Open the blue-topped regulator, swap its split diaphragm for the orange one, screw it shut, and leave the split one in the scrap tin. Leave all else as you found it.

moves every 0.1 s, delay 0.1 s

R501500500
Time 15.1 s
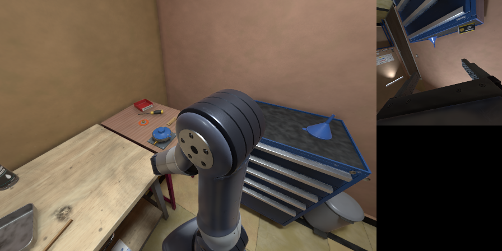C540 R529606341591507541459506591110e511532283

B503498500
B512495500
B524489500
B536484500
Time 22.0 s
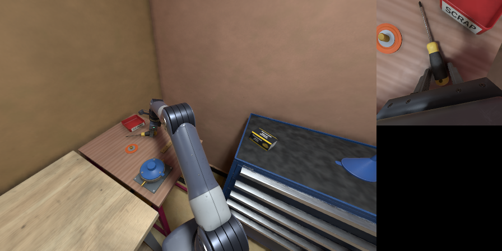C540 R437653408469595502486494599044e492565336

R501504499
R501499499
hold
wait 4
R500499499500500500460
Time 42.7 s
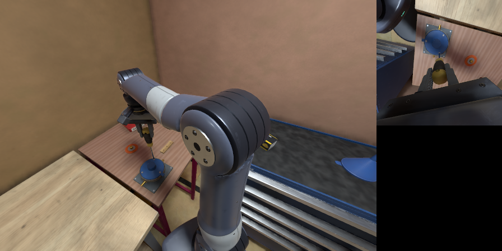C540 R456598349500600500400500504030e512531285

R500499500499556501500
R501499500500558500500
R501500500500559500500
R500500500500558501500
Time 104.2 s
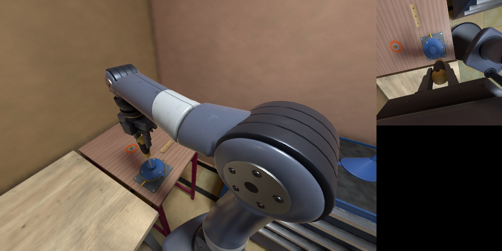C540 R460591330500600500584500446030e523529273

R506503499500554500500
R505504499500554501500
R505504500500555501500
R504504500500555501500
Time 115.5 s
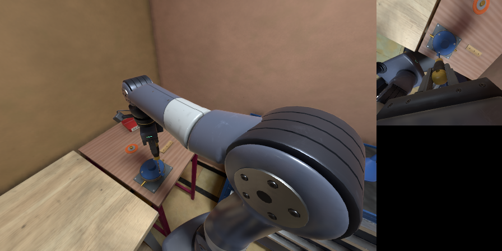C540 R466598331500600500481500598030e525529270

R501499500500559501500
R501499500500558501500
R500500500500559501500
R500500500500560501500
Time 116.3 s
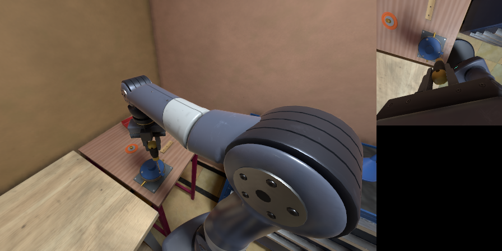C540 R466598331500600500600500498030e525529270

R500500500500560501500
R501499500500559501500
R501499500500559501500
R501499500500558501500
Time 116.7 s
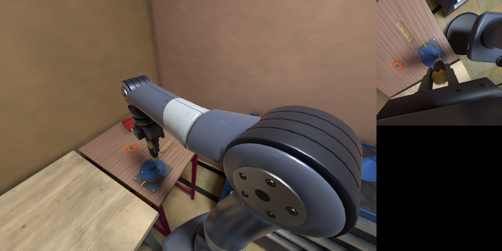C540 R466598331500600500562500422030e525529270

R501500500500555501500
R501504500500534500500
R500508500500508500500
R500506500500478500500
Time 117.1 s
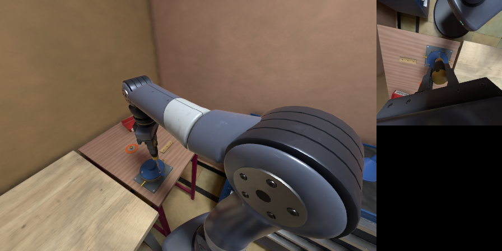C540 R466599332500600500495500400030e525529270

R501502500500454500500
R501502500500443499500
R500502500500440499500
R500502500500441499500
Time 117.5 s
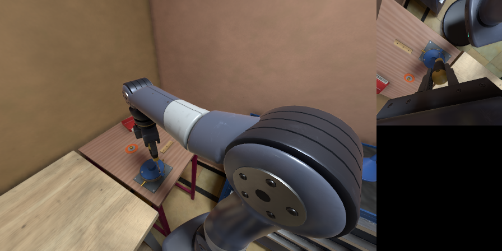C540 R466600332500600500549500413030e525529270

R501502500500441499500
R501502500500441499500
R501502500500440499500
R501502500499440499500
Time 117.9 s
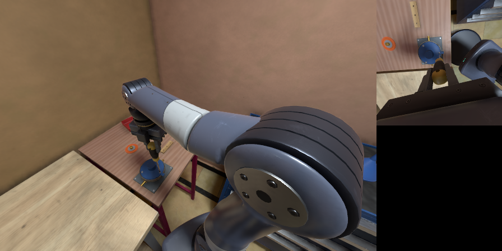C540 R466599331500600501598500481030e525529270

R501502500499441499500
R501502500500440499500
R501502499500439499500
R501502500500441499500
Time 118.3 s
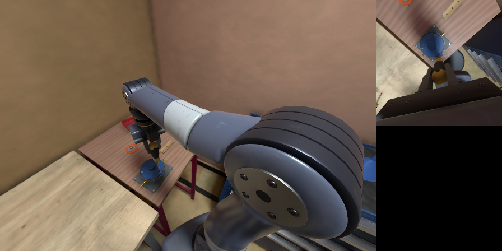C540 R466599331500600501577500564030e525529270

R501502500500440499500
R501502500500441499500
R501502500500440499500
R501502500500440499500
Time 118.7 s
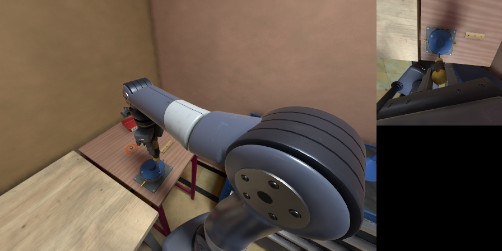C540 R466599331499600501500499600030e525529270

R501502500500439499500
R501502500500440499500
R501502500500439499500
R501502501500439499500
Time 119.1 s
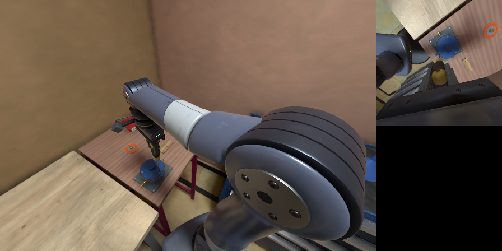C540 R466599331499600500423499564030e525529270

R501502501500444499500
R501502500500465499500
R501502500500487499500
hold
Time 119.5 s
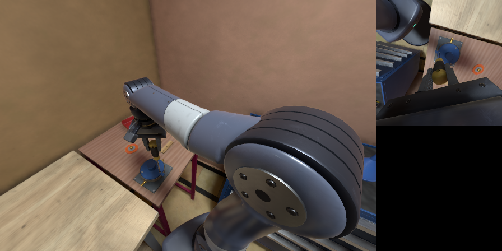C540 R466599332499600500400499496030e525529270

hold
R501498500
R501494500500503500500
R501494500500524500500
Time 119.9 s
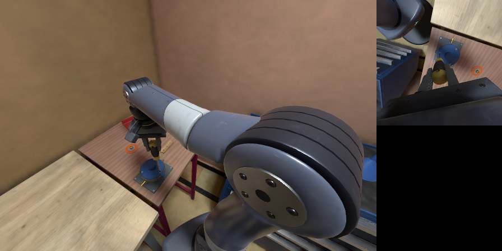C540 R466599332500600500400500494030e525529270

R501497500500546500500
R501499500500557501500
R501500500500559501500
R500500499500559501500
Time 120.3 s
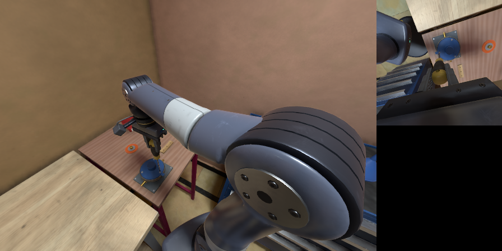C540 R466598331500600500412500548030e525529270

R500500499500558501500
R501499500500557501500
R501499500499559501500
R500500500499559501500
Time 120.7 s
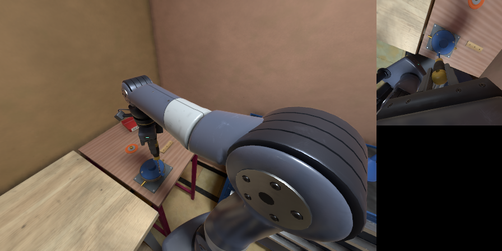C540 R466598331500600500492500600030e525529270

R500500500500559501500
R500499500500558500500
R501499500500558501500
R501500501500559501500
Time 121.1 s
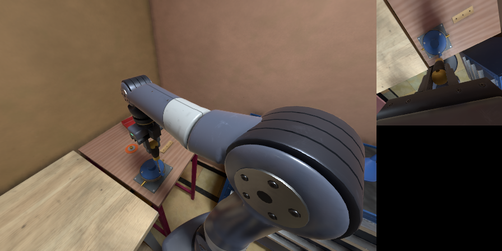C540 R466598331500600500572500569030e525529270

R501500501500558501500
R500500501500558501500
R500500500500560501500
R501499500500560501500
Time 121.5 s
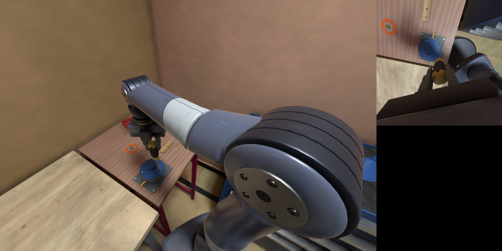C540 R466598331500600500599500489030e525529270

R501499500500559501500
R501500500500558501500
R501500500500558501500
R501500500500560501500
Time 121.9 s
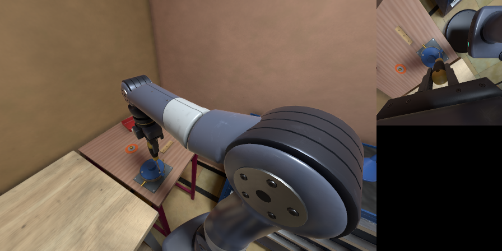C540 R466598331500600500554500416030e525529270

R501500500500554501500
R501504500500534501500
R500507501500507500500
R500505500500477500500
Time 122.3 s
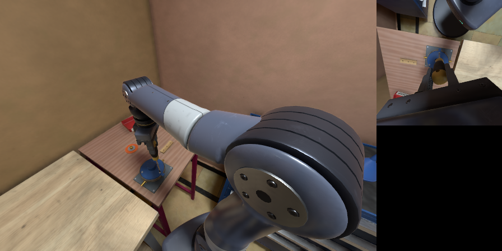C540 R466599331500600500494500400030e525529270

R500502500500454499500
R500502500500444499500
R501502500500440499500
R501502500500441500500
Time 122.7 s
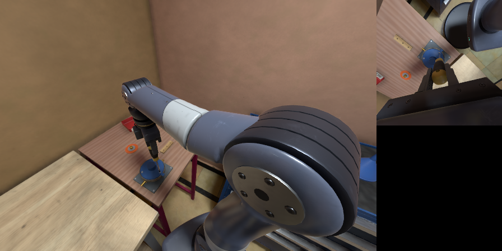C540 R466599332500600500557500418030e525529270

R501502500500440499500
R500502500500441499500
R501502500500441499500
R501502500500440499500
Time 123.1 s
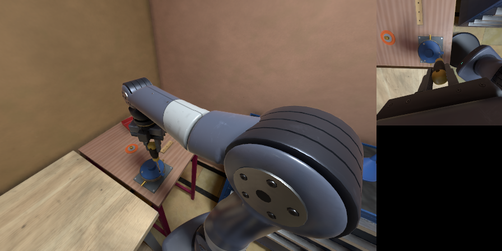C540 R466599331500600501600500492030e525529270

R501502500500440499500
R501502500500441499500
R501502500500441499500
R501502500500441499500
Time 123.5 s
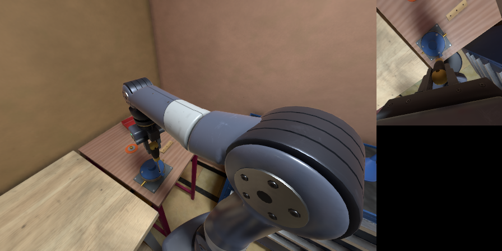C540 R466599331500600501569500572030e525529270

R501502500500441499500
R501502500500440499500
R501502500500439499500
R501502500500440499500
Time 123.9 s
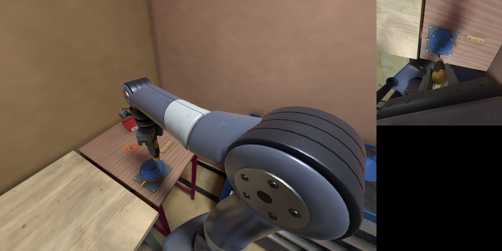C540 R466599331499600500488500599030e525529270

R501502500500441499500
R501502500500440499500
R501502500500440499500
R501502500500441499500
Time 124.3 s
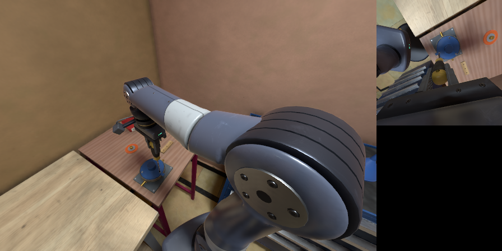C540 R466599332499600500416499555030e525529270

R501502500500443499500
R501502500500464499500
R501502500500486499500
hold
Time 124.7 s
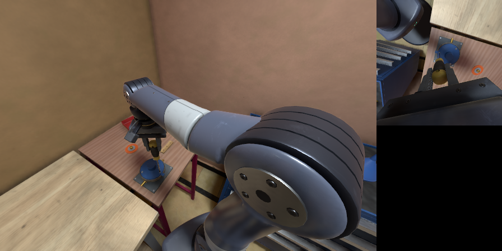C540 R466599332499600500400499494030e525529270

hold
R501498500
R501494500500504500500
R501494500500524500500
R501497499500546500500
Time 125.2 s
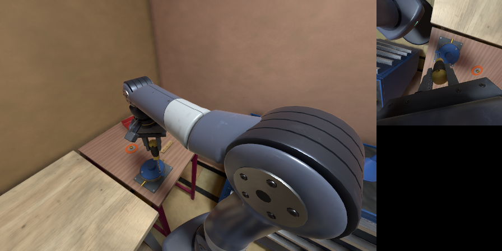C540 R466598332500600500400500496030e525529270

R500499500500556501500
R500500500500558501500
R501500500500558501500
R501500500500557501500
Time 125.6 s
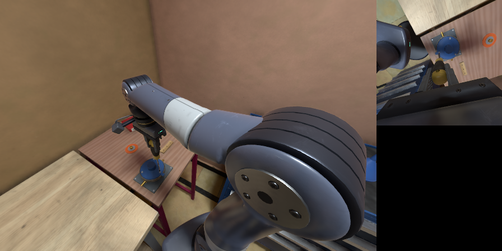C540 R466598331500600500426500567030e525529270

R500499500500560501500
R500499500499559501500
R501500500499558501500
R501500500500559501500
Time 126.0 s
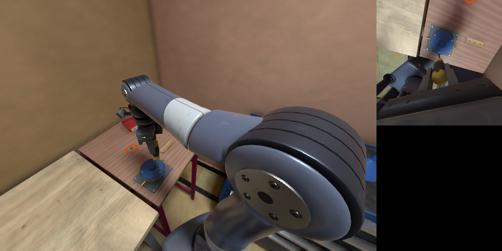C540 R466597331500600500504500600030e525529270

R500500500500559501500
R500499500500558501500
R501499500499559501500
R501500500499559501500
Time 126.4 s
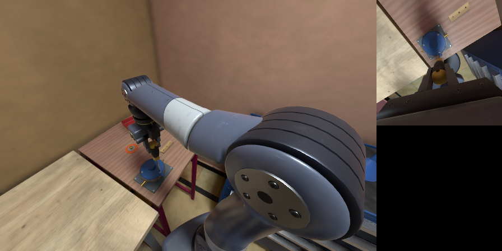C540 R466598331500600500579500561030e525529270

R500500501500558501500
R500500500500559500500
R501499500500559501500
R501500501500559501500
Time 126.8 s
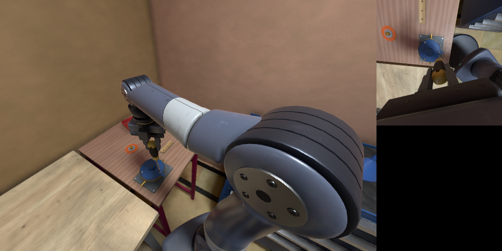C540 R466598331500600500597500478030e525529270

R501500500500558501500
R501500500500558501500
R501499500500559501500
R501500500500554501500
